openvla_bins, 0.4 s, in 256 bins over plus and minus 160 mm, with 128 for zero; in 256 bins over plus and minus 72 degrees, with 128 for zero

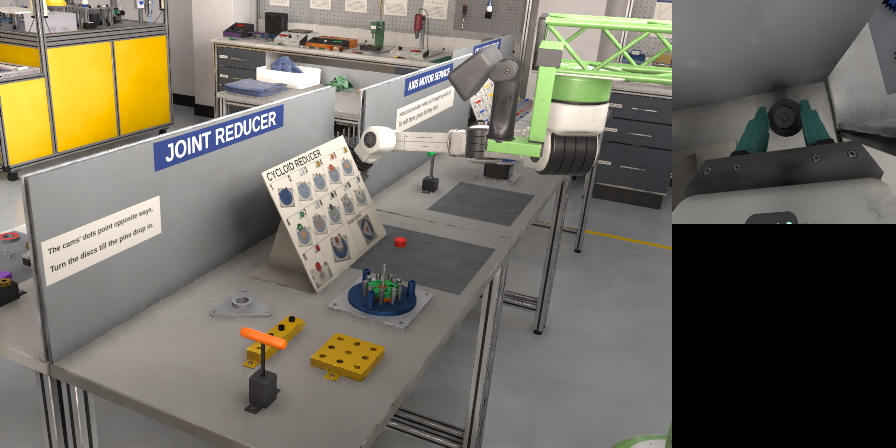R -2 -95 2058, -54 64 54, 48 -30 83, 44. Base. Camera 1570, 4 -93 -36

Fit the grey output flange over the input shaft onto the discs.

128 128 128 128 128 128 0 128 128 128
